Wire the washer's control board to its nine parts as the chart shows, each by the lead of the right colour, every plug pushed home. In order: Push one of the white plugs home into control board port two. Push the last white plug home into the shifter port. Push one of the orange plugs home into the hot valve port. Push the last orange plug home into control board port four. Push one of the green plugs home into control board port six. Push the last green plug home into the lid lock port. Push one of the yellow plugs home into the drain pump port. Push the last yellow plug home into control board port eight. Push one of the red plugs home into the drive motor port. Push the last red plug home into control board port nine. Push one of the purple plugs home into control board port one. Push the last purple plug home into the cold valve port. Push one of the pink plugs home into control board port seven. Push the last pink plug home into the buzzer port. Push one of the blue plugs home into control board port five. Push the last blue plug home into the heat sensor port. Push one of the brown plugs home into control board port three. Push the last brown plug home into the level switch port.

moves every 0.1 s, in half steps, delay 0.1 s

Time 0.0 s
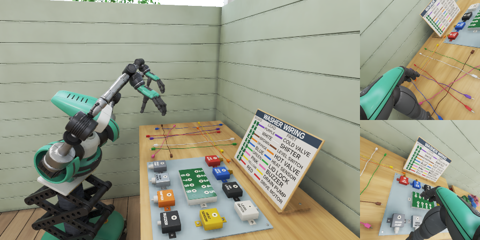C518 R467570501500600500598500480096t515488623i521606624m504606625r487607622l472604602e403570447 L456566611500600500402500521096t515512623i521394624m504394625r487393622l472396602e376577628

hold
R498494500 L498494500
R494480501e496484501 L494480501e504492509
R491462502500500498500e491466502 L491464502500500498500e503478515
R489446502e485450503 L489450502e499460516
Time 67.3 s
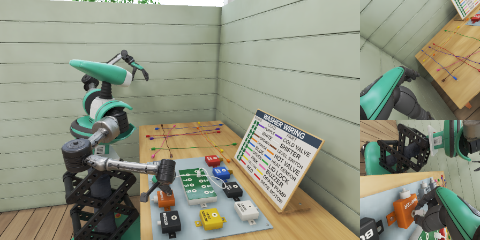C518 R489633428536587533434499575000t513537624i521558625m507545563r490543556l478541551e412586415 L420552663500600500400500499096t515512623i521394624m504394625r487393622l472396602e333551639

Rt507519493i499479491l500501499
hold
Rt508520492i498478490
Rt504520492i496480491l501500500
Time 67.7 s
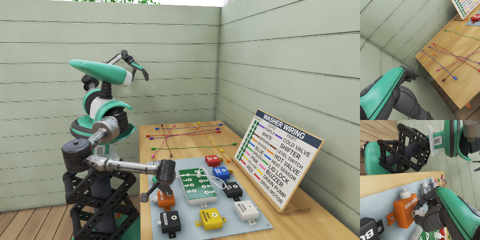C518 R489633428536587533434499575000t513536624i524557625m507545563r490543556l478542551e412586415 L420552663500600500400500499096t515512623i521394624m504394625r487393622l472396602e333551639

R502504498494500507500t504519493i496482492m500500501r500499500l501499501
R504500501485500515500t503509497i496490496m500499504r500499502l501498503
R505496503475500523500t504497500i495501499m500501507r500499505l501498506
R507494506472500529500t503493501i495506500m500499510r500498506
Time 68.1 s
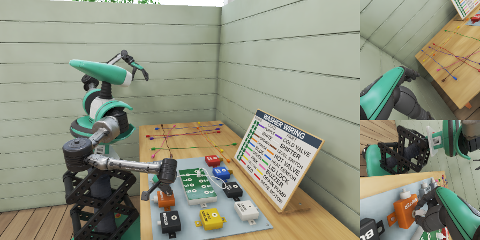C518 R489633428530591527434499575000t512536624i520558625m507544565r490542557l478541552e415583414 L420552663500600500400500499096t515512623i521394624m504394625r487393622l472396602e333551639

R507482506474500527500t503493500i497507500r500499504e542450494
R505460505481500521500t501494500i497506500l500500502e531450498
R501452504489500512500t500498500i498503500r500500502l500500502
R500470502i499500500
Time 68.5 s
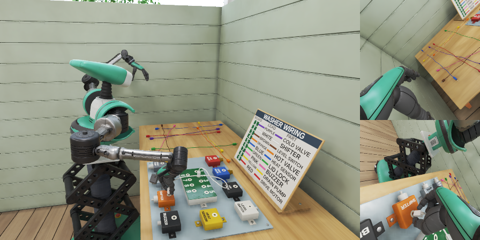C518 R490628428514598512434500575011t515528624i515565625m507543574r490541562l478540557e421574414 L421552663500600500400500499096t515512623i521394624m504394625r487393622l472396602e333552639

R500490500r500500502
Ri500499500r500500502l500500501
hold
Rt500502500i500499500r500499502l501499501
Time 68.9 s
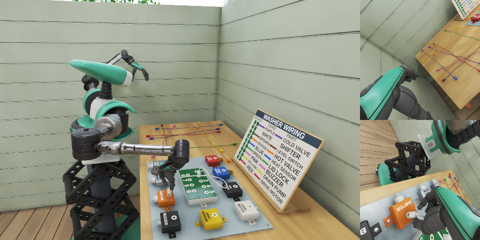C518 R490626429513599511434500575011t515529624i515565625m507543574r490541565l478540559e421574414 L420552663500600500400500499096t515512623i521394624m504394625r487393622l472396602e333552639

R500498500504500501500t500504500i500496500
R500498500507500504500t500504500
R502500500507498504500t500504500i500496500
R502500500507498506500t500504500i501495500e512488500
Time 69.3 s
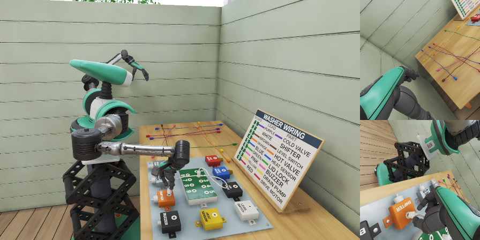C518 R490626429511598514434497575005t515532624i515562625m507543574r490540566l479539560e422574414 L420552663500600500400500499096t515512623i521394624m504394625r487393622l472396602e333552639

R502500498505498505500t500504500
R500500498505500505500t500507498i501493498r500500499l500500499e512482500
R500506500t500501500i500499500r499500500l500501500e508490500
R500510500t501504499i501495499r500500499e508494500
